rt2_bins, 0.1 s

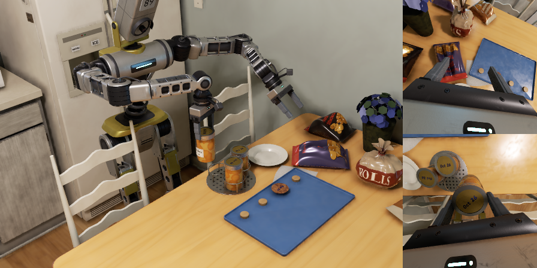R 443 42 276, 0 0 -100, 31 -95 0, 75. L 542 427 268, 68 22 -70, 30 -95 0, 90. Base. Camera 1686 -865 1148, -71 51 -50, 61 79 -6

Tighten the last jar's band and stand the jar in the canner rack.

0 128 128 128 128 128 128 104 128 128 128 128 128 128 46 128 128 131
